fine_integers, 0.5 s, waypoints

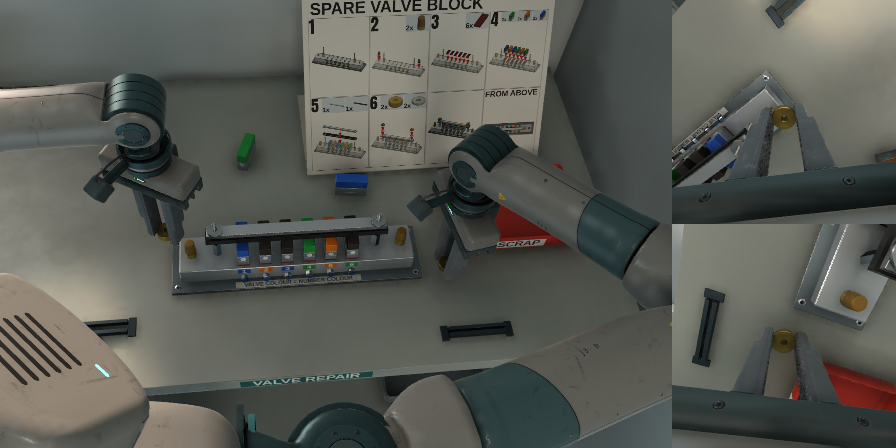R 465 -476 848, 0 0 -100, 98 17 0, 27. L 518 -46 912, 0 -1 -100, 51 86 -1, 27. Base. Camera -112 -177 1854, 55 -11 -83, -11 -99 5
46489,-47633,84819,-20145,-24039,14,2662,51837,-4633,91246,-8328,-30269,99,2672,0,0,0

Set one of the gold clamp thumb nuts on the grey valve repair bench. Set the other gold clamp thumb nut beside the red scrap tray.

45755,-48755,81619,-22347,-22124,32,1678,51771,5,82846,-21798,-22592,-2,1745,7,4,2
